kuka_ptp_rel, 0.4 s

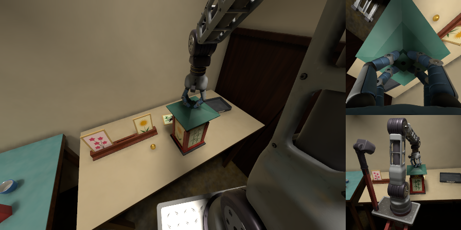R joints -1 10 119 0 51 -64, 706 10 1064, 0 0 -100, 43 90 0, 14, tips 19 -14 144, 18 16 145, -18 15 145, -18 -16 146. Torso joints 427. Base. Head -9 43. Camera 286 176 1402, 72 -12 -69, -16 -99 0

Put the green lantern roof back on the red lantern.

PTP_REL {A1 0.08, A2 -0.04, A3 2.01, A4 0.30, A5 -3.53, A6 0.20}
GRIP(0.3)
